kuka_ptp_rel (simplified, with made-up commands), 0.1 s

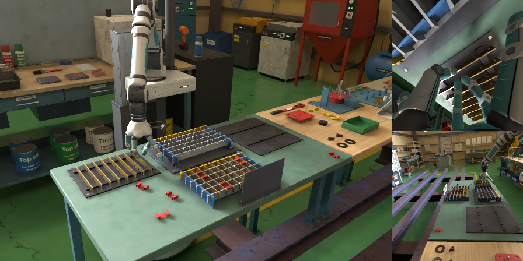R joints 35 35 106 0 39 54, 485 -300 44, 0 0 -100, 0 -100 0, 14, tips 0 -16 147, 113 -36 129, 9 13 147, -9 12 147, -112 -37 129. Torso joints 721. Base. Camera 1586 -851 703, -73 55 -41, 59 81 3

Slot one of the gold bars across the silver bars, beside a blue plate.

PTP_REL {A1 -0.01, A2 -0.02, A3 -0.07, A4 -0.02, A5 0.15, A6 0.56}
GRIP(14.7)
